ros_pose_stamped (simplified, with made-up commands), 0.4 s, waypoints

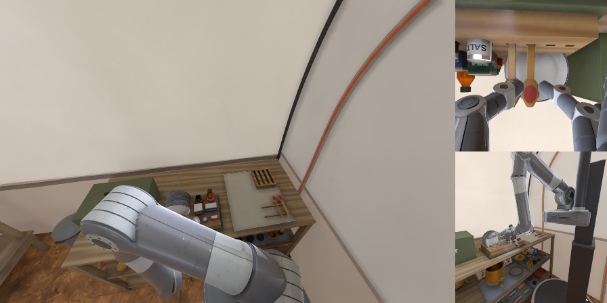R 436 293 138, 88 -4 -47, 7 100 4, 20, tips 0 -23 176, 30 107 171, 0 20 178, -30 107 170. Base. Camera 21 133 959, 74 -21 -64, -27 -96 0
pose: {position: {x: 0.4358, y: 0.2926, z: 0.1380}, orientation: {x: 0.040, y: 0.855, z: 0.002, w: 0.516}}
gripper: {position: 0.0196}
thumb: {thumb_x: 0.0000, thumb_y: -0.0225, thumb_z: 0.1759}
index: {index_x: 0.0303, index_y: 0.1073, index_z: 0.1706}
middle: {middle_x: 0.0000, middle_y: 0.0204, middle_z: 0.1783}
ring: {ring_x: -0.0303, ring_y: 0.1073, ring_z: 0.1700}
base: {forward: 0.0000, left: 0.0000, turn_left: 0.000}

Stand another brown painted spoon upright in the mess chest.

pose: {position: {x: 0.4208, y: 0.2917, z: 0.1933}, orientation: {x: 0.046, y: 0.911, z: 0.000, w: 0.410}}
gripper: {position: 0.0202}
thumb: {thumb_x: 0.0000, thumb_y: -0.0225, thumb_z: 0.1758}
index: {index_x: 0.0303, index_y: 0.1217, index_z: 0.1594}
middle: {middle_x: 0.0000, middle_y: 0.0207, middle_z: 0.1783}
ring: {ring_x: -0.0303, ring_y: 0.1235, ring_z: 0.1585}
base: {forward: 0.0001, left: 0.0000, turn_left: 0.000}
